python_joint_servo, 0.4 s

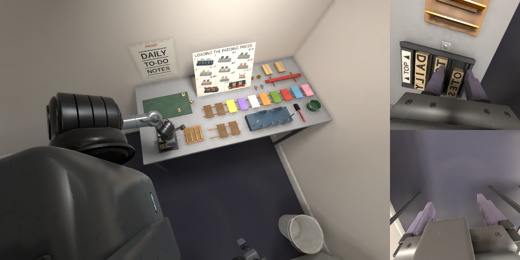R joints -23 13 -13 121 54 -99 -36, 275 -280 971, 0 0 -100, 0 -100 0, 94. L joints -40 28 7 107 -48 -55 -130, 163 361 859, 1 1 -100, -12 -99 -1, 44. Torso joints 647. Base. Head 66 69. Camera 183 51 1754, 15 33 -93, 91 -41 0
right.servo_j([-0.397, 0.236, -0.224, 2.105, 0.937, -1.727, -0.632])
right.gripper.move(0.094)
left.servo_j([-0.701, 0.488, 0.121, 1.874, -0.846, -0.967, -2.274])
left.gripper.move(0.044)
torso.move(0.647)
base.move(0.000, 0.000, 0.000)
head.move(1.150, 1.199)

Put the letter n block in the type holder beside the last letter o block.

right.servo_j([-0.396, 0.237, -0.225, 2.106, 0.936, -1.728, -0.630])
left.servo_j([-0.479, 0.351, 0.339, 1.714, -1.017, -1.107, -1.922])
left.gripper.move(0.046)
